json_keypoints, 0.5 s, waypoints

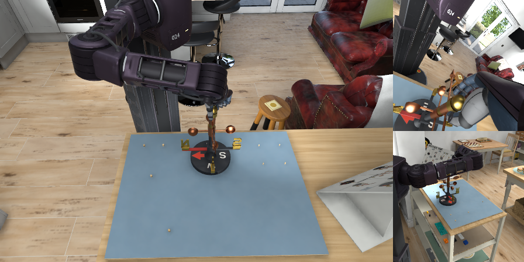R 439 -221 236, 0 0 -100, -39 92 0, 32, tips 12 17 104, 20 62 105, 5 61 105, -9 34 55, -18 33 50. Base. Camera 732 -639 721, -43 51 -74, 77 64 -1
{"arm": {"points": [438.7, -220.9, 356.3, 449.0, -244.6, 236.3, 429.0, -197.0, 236.3], "thumb": [12.4, 17.3, 104.0], "index": [20.2, 61.5, 105.0], "middle": [5.4, 61.4, 105.2], "ring": [-8.5, 33.6, 55.3], "little": [-18.0, 32.9, 49.9]}, "base": [0.0, 0.0, 0.000]}

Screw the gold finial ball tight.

{"arm": {"points": [439.0, -221.0, 356.0, 447.0, -239.9, 236.0, 431.4, -202.3, 235.9], "thumb": [12.4, 19.0, 104.6], "index": [20.2, 53.8, 105.0], "middle": [5.4, 52.0, 105.3], "ring": [-8.6, 34.1, 54.7], "little": [-17.4, 33.0, 49.3]}, "base": [0.0, -0.5, 0.001]}
